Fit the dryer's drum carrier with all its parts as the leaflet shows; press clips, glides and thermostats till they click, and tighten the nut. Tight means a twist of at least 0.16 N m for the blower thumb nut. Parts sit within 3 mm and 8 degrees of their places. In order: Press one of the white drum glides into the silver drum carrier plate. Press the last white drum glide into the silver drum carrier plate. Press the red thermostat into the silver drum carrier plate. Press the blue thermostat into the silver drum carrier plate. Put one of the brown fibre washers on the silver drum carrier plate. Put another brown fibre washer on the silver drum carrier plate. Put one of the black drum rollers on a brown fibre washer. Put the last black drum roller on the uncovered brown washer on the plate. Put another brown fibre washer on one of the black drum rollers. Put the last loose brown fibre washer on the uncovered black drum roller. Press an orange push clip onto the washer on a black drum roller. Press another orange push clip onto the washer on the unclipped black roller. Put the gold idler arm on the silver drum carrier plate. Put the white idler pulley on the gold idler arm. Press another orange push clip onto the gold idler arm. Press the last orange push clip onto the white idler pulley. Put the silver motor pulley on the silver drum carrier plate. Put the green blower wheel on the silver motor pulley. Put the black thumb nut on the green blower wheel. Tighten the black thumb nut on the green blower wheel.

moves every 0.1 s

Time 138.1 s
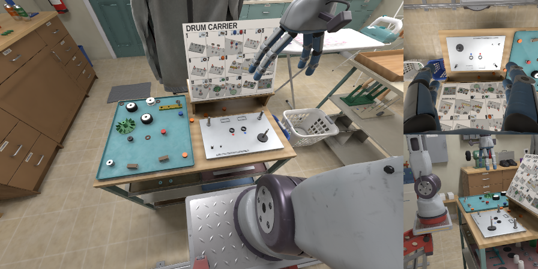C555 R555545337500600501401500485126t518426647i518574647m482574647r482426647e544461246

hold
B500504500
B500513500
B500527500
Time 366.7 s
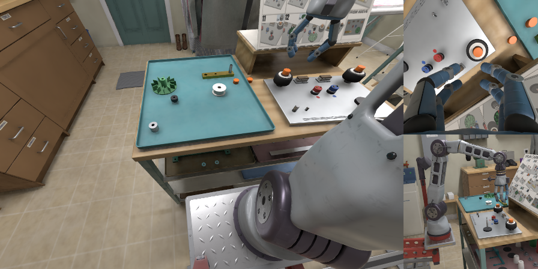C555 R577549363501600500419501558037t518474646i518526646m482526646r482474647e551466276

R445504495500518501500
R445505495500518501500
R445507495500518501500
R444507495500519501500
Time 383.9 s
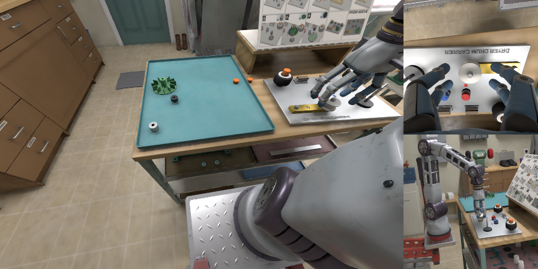C555 R596563327502600502400502493079t519452647i518547647m482547647r482453647e544463256

R477478515503515496500t500489500i500512500m500512500r500488500
R471483519504522496500t500489500i500512500m500511500r500488500
R469488520504526497500m500508500
R471491520504528498500
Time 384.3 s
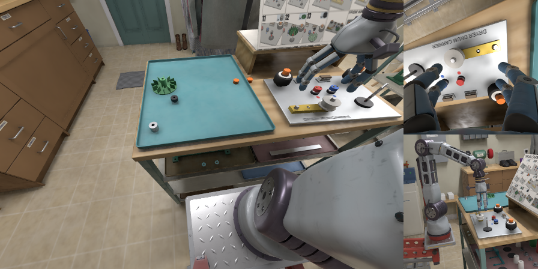C555 R586555334508599506402507521106t519439647i518561647m482560647r482439647e541463250

R473494519504529499500
R474496518505529499500
R474499517505530499500
R474501517504530500500
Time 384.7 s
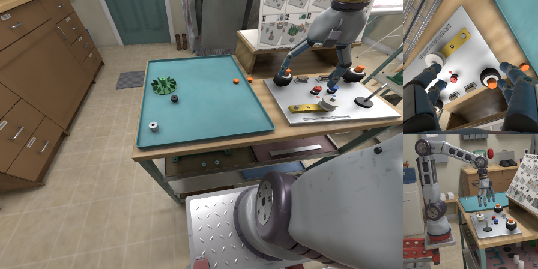C555 R576554341512599507416507554108t519438647i518562647m482562647r482438647e542463251

R474503518504530500500
R474504518504530500500
R473507519504530500500
R472510520504529500500
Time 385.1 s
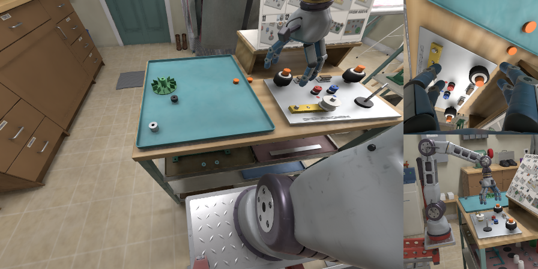C555 R564555349516598506450503587108t519438647i518562647m482562647r482438647e543463256

R470513521504528499500
R469516521503525499500
R477519515501517499500
R487519509500509500500
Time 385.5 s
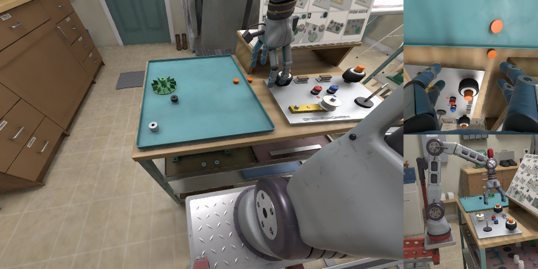C555 R553562357520598504482500598108t519438647i518562647m482562647r482438647e543464267

R496512503
R499505501500501500500
hold
hold
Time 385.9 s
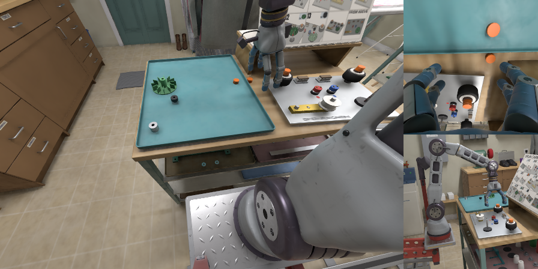C555 R552565357520598503485500599108t519438647i518562647m482562647r482438647e542465270

hold
R500506502
R500513504
R501516504
R501514502
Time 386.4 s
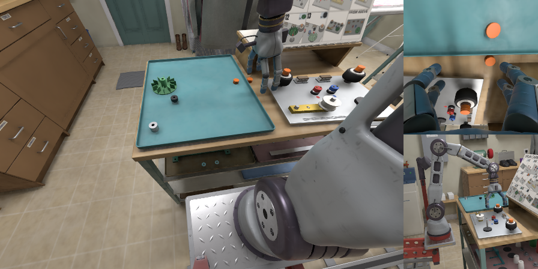C555 R552569359520598503485500599108t519438647i518562647m482562647r482438647e542465273

R500512501
R499511500
R500507500
R500503500
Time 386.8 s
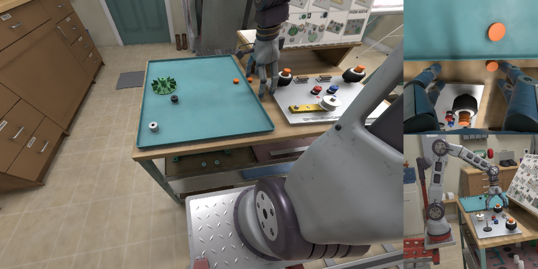C555 R552573359520598503485500599108t519438647i518562647m482562647r482438647e542466275

hold
hold
Rt500505500i500497500m500498500r500502500
Rt500508500i500494500m500495500r500506500
Rt500511500i500491500m500492500r500509500
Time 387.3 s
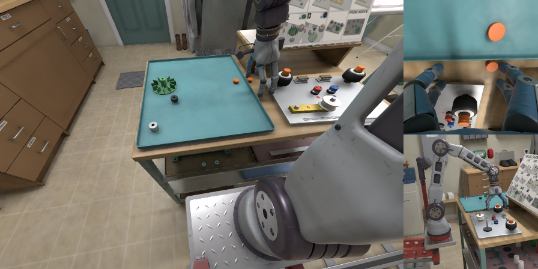C555 R552573359520598503485500599099t519444647i518558647m482559647r482442647e542466275

Rt500509500i500489500m500490500r500511500
Rt500506500i500489500m500490500r500511500
Rt500504500i500489500m500490500r500511500
Rt500504500i500489500m500490500r500511500
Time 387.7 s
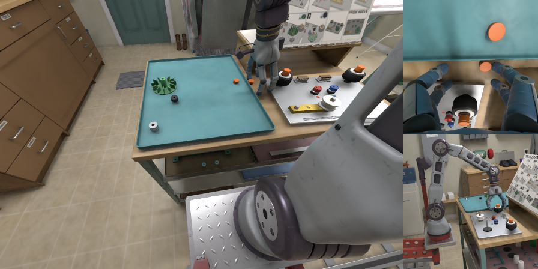C555 R552573359520598503485500599079t519451647i518547647m482548647r482453647e542466275

Rt500506500i500488500m500489500r500511500
Rt500507500i500488500m500489500r500512500
Rt500508500i500488500m500489500r500512500
Rt500508500i500488500m500489500r500512500
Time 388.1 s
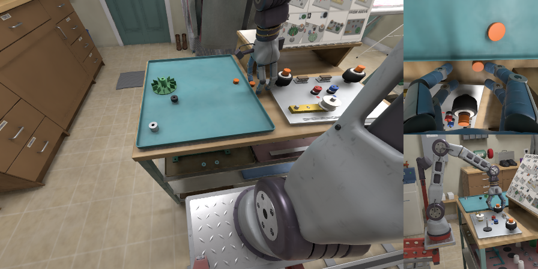C555 R552573359520598503485500599055t519460647i518531647m482534647r482469647e542466275

Rt500509500i500495500m500489500r500505500
Rt500510500i500495500m500494500r500505500
Rt500511500m500495500
Rt500504499i500492498m500492498r500509498
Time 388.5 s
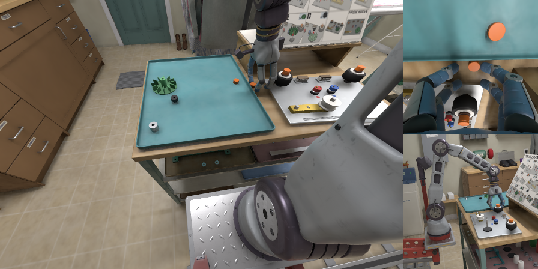C555 R552573359520598503485500599036t519473647i518525647m482526647r482475647e542466275

Rt500512496i500479493m500478493r500521493
Rt500502500i500501500m500500499r500499500
Rm500506502
Ri500512503r500489503
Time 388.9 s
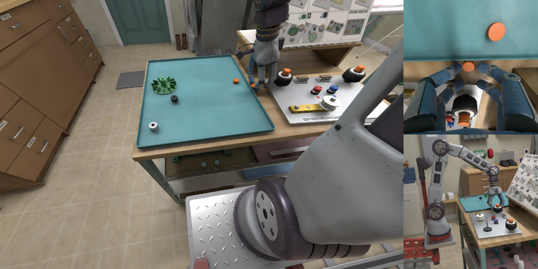C555 R552573359520598503485500599030t519476646i518522646m482521646r482478646e542466275

Ri500505501m500505501
Rm500502500
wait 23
R499500498
R499500496
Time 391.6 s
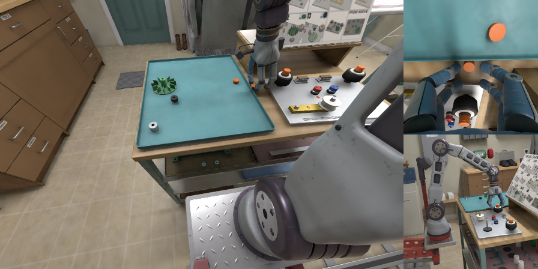C555 R552573358520598503485500599033t519475647i518525646m482524647r482476646e542466275

hold
hold
hold
Rt500503500i500497500m500496500r500503500
Rt500507500i500493500m500495500r500507500
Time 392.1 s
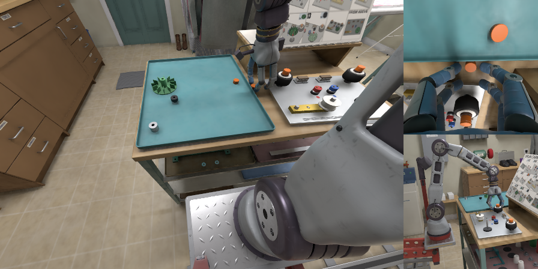C555 R552573358520598503485500599031t519477647i518523646m482523647r482477646e542465274

Ri500490500m500495500r500506500
Rt500505500i500495500m500495500r500505500
Rt500505500i500495500m500495500r500505500
Rt500501500i500499500m500499500r500501500
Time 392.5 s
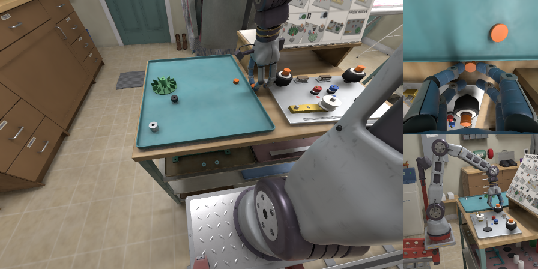C555 R552573358520598503485500599019t519483647i518518647m482517647r482484646e542465274

Rt500504498i500493497m500495498r500505498
Rt500507497i500487495m500491496r500509496
Rt500509496i500485494m500489495r500511495
Ri500487495m500492497r500508497
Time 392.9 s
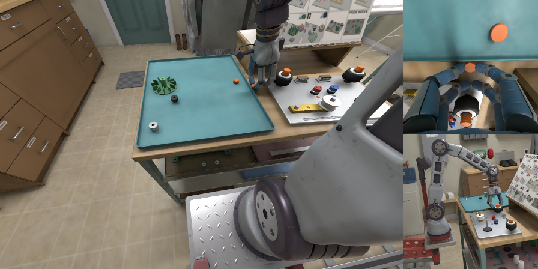C555 R552573358520598503485500599017t519483646i518516646m482508643r482493642e542465274

Rt500510497i500486496m500495499
Ri500486495
hold
hold
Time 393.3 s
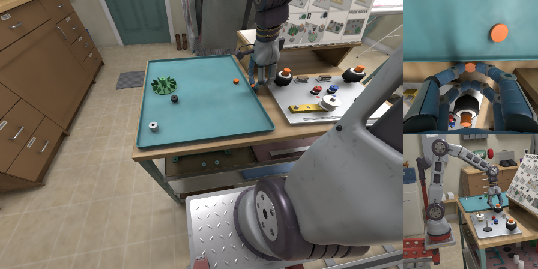C555 R552573358520598503485500599017t519483647i518516647m482507643r482493643e542465274

R500496500
R500488500
R503482496
R507480488501500500500
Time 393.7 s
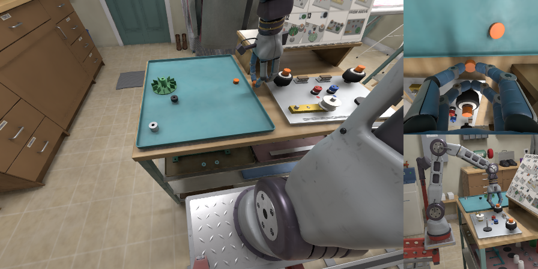C555 R552568357520598503485500599017t519483647i518516647m482507643r482493643e542465272

R513483476
R520488462500499500500
R526493453499498500500
R529494451
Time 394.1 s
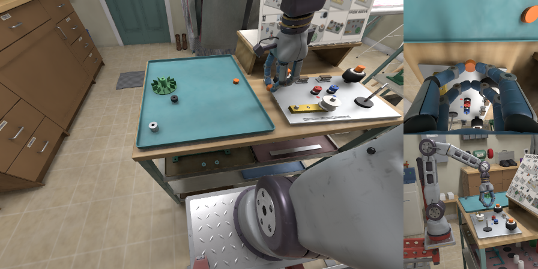C555 R561563341519598504483499599017t519483647i518516647m482507643r482493643e543463256

R532494455499501500500
R536495461499504500500
R535496470499506500500
R529497480499507499500
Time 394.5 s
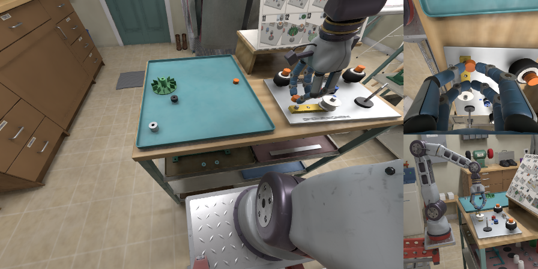C555 R574562327519598503489500599017t519483647i518516647m482507643r482493643e540464242

R519498490499505499500
R509499497
R502499500500501500500
hold
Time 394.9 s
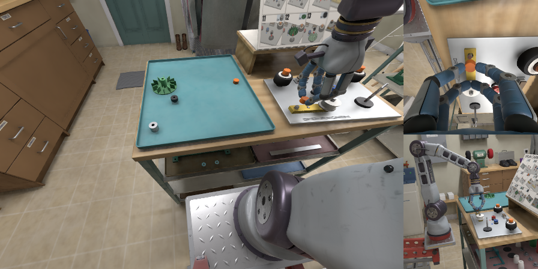C555 R578561325519598501492500600017t519483647i518516647m482507643r482493643e539464241

R500500500
R500501500
R497506500
R494510499
R494511499
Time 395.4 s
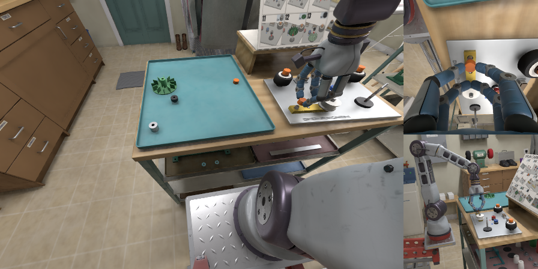C555 R577563325520598502492500600017t519483647i518516647m482507643r482493643e539464242

R497509499
R499508500
R500508500
R500508500
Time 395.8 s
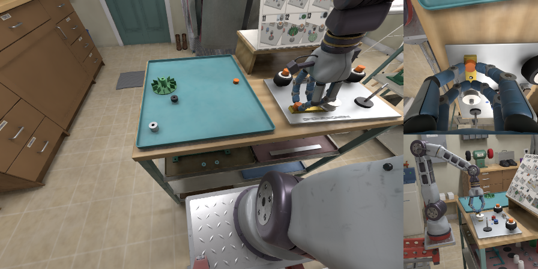C555 R576567325520598501492500600017t519483647i518516647m482507643r482493643e540464243

R500508500
hold
hold
R500499500
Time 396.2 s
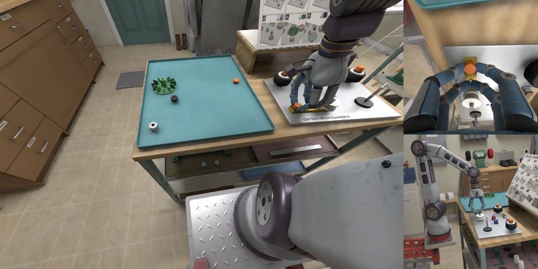C555 R576568325519598501492500600016t519483647i518515646m482507643r482493643e540464244

R500497500
R500497500
hold
hold
R500498500t500505498i500493498m500499500r500501500
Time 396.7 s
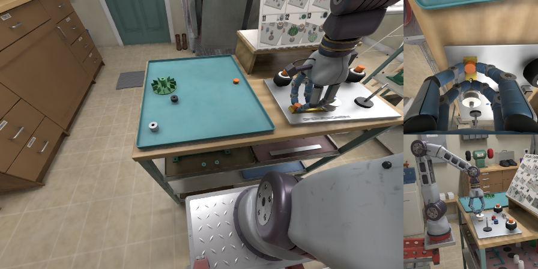C555 R576568325520598501492500600017t519483647i518515646m482507643r482493643e540464243

R500497500t500501500i500499500m500499500r500501500
Rt500499500i500501500m500501500r500499500
hold
Rt500499500i500500499m500502500r500499500
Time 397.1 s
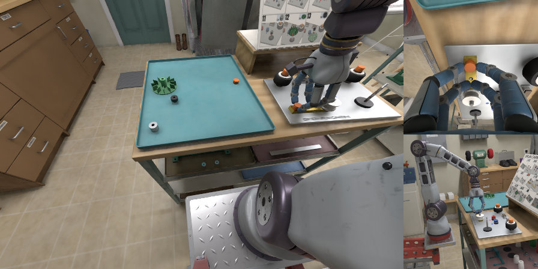C555 R576567325520598502492500600021t519481647i518517647m482508643r482492643e540464243

R500499500i500501500r500498500
R500493500t500495499i500505499m500506500r500494500
R499486501500499500500t500493499i500507500m500512502r500488502
R494483505500494500500t500495500m500513503r500488503
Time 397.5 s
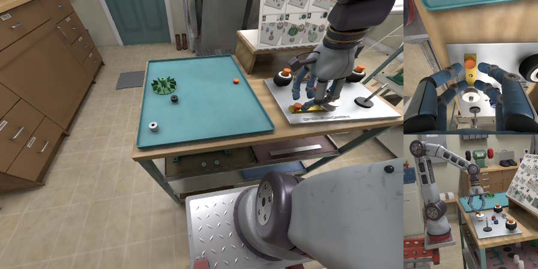C555 R576563325520598502491500600031t519476647i518522646m482516644r482484644e539464242

R487484510499487500500t500499500m500510502r500490503
R480491515497478501500m500506501r500494502
R476497518496470502500
R475502519494466502500m500502501r500498500
